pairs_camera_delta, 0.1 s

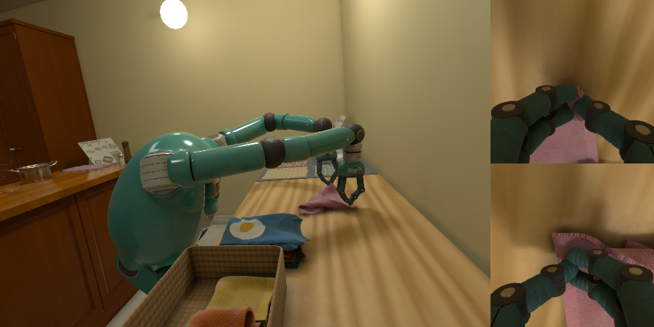R 372 129 939, 6 97 25, -100 6 -1, 0, tips 0 -3 144, 12 3 146, -12 3 146. L 353 74 1120, 9 100 -3, 98 -9 -17, 0, tips 0 9 146, 12 -4 146, -12 -5 147. Base. Camera 1156, -12 -98 -18

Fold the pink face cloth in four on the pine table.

R: position x=+0 y=+2 z=+1 rotation rx=+0.0 ry=+0.0 rz=+0.0 thumb thumb_x=+0 thumb_y=+1 thumb_z=+0 index index_x=+0 index_y=-1 index_z=+0 middle middle_x=+0 middle_y=-1 middle_z=-1 | L: grip=+1 thumb thumb_x=+0 thumb_y=-17 thumb_z=-9 index index_x=+0 index_y=+12 index_z=-6 middle middle_x=+0 middle_y=+14 middle_z=-7 | base forward=+0 left=+0 turn_left=+0.0
